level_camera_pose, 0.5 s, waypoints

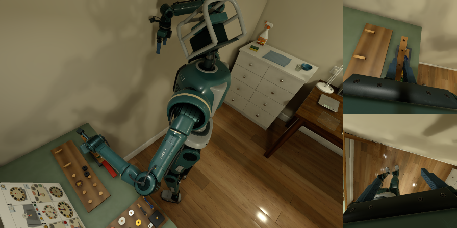R -1 536 1051, -7 100 5, 29 -2 96, 110. L -348 870 534, -44 78 44, 71 0 70, 17. Base. Camera 1810, 8 73 68, 99 -11 0
R500634513493600505529498596110 L413718384456578544571500570017 B500500500

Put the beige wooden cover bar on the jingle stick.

L417723385457578544571499570009
